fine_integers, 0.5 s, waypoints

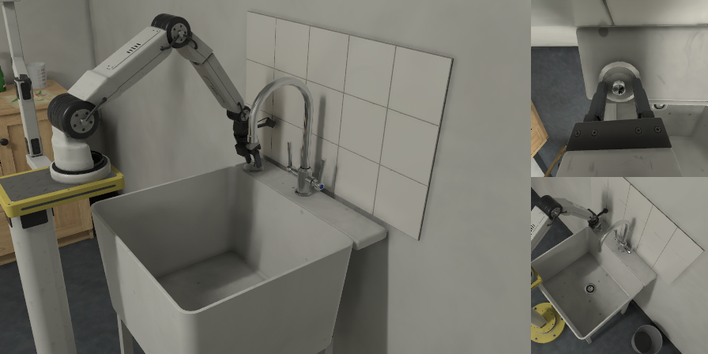R 669 68 334, 34 4 -94, 12 -99 0, 37. Camera -212 -1143 1004, 55 71 -43, 80 -60 3
66884,6824,33408,-30676,-1827,-5363,3693

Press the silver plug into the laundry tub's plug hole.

66895,6798,33484,-30683,-1854,-5341,0
